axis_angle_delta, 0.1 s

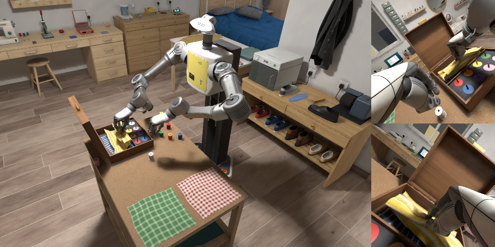R 686 -18 102, 26 2 -97, 96 6 26, 0, tips 17 41 134, 26 53 135, 3 51 135, -11 50 131. L 547 183 167, 14 -15 -98, -95 26 -17, 4, tips 17 -40 134, 24 -60 135, 7 -61 135, -11 -61 132. Base. Camera 1041 1199 1054, -46 -66 -59, -83 56 2

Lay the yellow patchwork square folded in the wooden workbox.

right position: 0.6 0.1 -0.8; thumb: 0.4 3.2 -1.6; index: -0.6 -1.8 -0.9; middle: 0.3 -0.9 -0.5; ring: 0.0 0.2 0.1
left position: 0.0 0.0 0.0; gripper: 0.5; thumb: 0.0 0.0 0.0; index: 0.0 0.0 0.0
